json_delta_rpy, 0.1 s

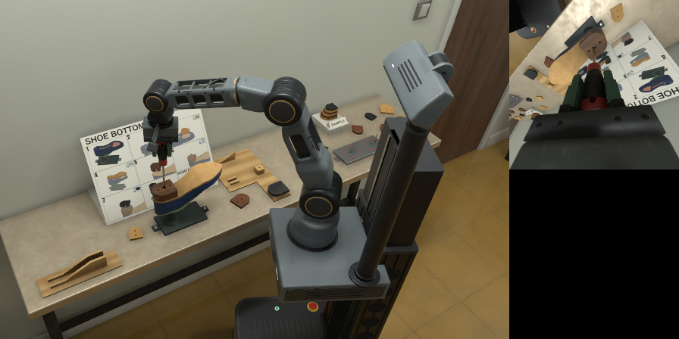R 508 -153 331, 1 -2 -100, 100 0 1, 32. Base. Camera 423 999 1293, -12 -74 -67, -99 10 7

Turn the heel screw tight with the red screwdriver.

{"arm": {"position": {"x": -0.2, "y": -0.4, "z": 0.1}, "rotation": {"roll": 0.0, "pitch": 0.2, "yaw": -0.1}, "grip": 0.00}}
